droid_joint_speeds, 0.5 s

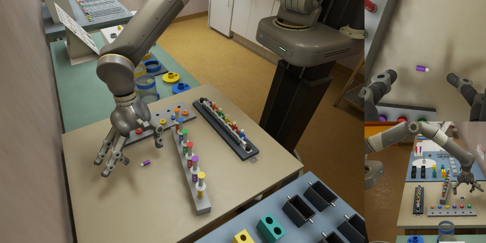R joints -16 60 -7 70 10 58 -36, 730 199 68, 1 23 -97, 96 26 7, 95, tips 0 -66 176, 30 121 161, 0 52 178, -30 124 157. Torso joints 869. Base. Camera 727 634 599, -22 -68 -70, -94 34 -4

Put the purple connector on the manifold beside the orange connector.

[0.00, 0.00, 0.08, -0.04, -0.22, 0.03, -0.41, 0.64, 0.000, 0.027, 0.001, 0.000, 0.000, 0.000, 0.000, -0.039, -0.036, 0.000, 0.000, 0.000, 0.000, 0.000, 0.000, 0.000]
